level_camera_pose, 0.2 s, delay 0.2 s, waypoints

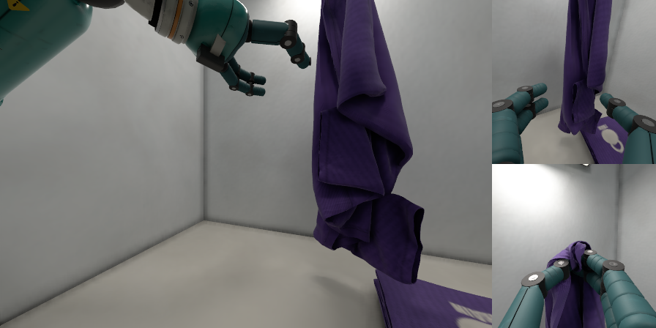R 208 -471 354, 77 -18 61, 62 0 -79, 0, tips 0 -4 146, 12 4 147, -12 3 147. L 52 -150 273, 79 10 60, 61 -1 -79, 74, tips 0 46 145, 12 -46 146, -12 -45 146. Base. Head 10 0. Camera 308, 0 0 100, 100 0 0
R552382339577482561562500421000t500500500i500500500m500500500 L513463318579510560561499421074t500500500i500500500m500500500 B500500500 E500500

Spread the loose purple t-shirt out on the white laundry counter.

R552382338577483562563500422000t500532477i500474484m500475484 L519471315581492559559499419070t500499500i500502500m500502501 B499500500 E501500
